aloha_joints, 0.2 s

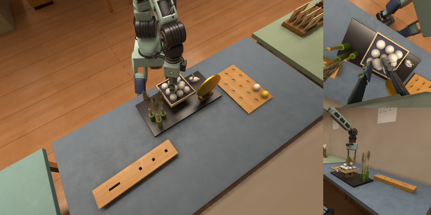R joints 4 1 28 123 -1 56 -54, 349 138 158, -1 0 -100, -98 20 0, 35. Torso joints 276. Base. Camera 793 139 772, -47 -8 -88, -2 100 -8
[0.067, 0.025, 0.484, 2.155, -0.016, 0.971, -0.939, 0.25, 0.276, 0.000, 0.000, 0.000]

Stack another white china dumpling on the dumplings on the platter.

[0.064, 0.035, 0.486, 2.159, -0.022, 0.959, -0.932, 0.22, 0.276, 0.000, 0.000, 0.000]
